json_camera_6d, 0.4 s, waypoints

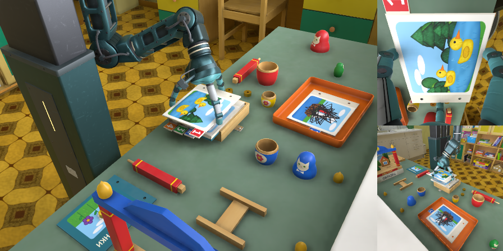R 46 -61 1009, 7 78 62, -40 -55 73, 148, tips 0 -92 147, 82 47 146, -80 46 146. Base. Camera 670, -7 -78 -63
{"arm": {"position": [0.046, -0.061, 1.009], "rotation": [-0.912, 0.304, -0.277, -0.405, -0.548, 0.732], "gripper": 0.148, "thumb": [0.000, -0.092, 0.147], "index": [0.082, 0.047, 0.146], "middle": [-0.080, 0.046, 0.146]}, "base": [0.000, 0.000, 0.000]}

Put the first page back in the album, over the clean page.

{"arm": {"position": [0.063, -0.068, 1.029], "rotation": [-0.912, 0.304, -0.276, -0.405, -0.550, 0.730], "gripper": 0.148, "thumb": [0.001, -0.082, 0.151], "index": [0.071, 0.035, 0.152], "middle": [-0.075, 0.041, 0.149]}, "base": [0.000, 0.000, 0.000]}
